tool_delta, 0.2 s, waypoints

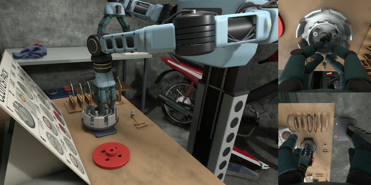R -104 91 876, 0 100 0, 87 0 49, 112, tips 19 -66 131, 19 66 131, -19 66 131, -19 -66 131. L -107 315 647, 5 100 3, -52 0 85, 3, tips 18 9 131, 19 -10 131, -19 -10 131, -19 10 131. Base. Camera 391, 2 37 93, 100 -6 0

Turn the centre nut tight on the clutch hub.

R499500500499499500500t500500500i500500500m500500500r500500500 L511517499491498376501t500500500i500500500m500500499r500500500 B500500500
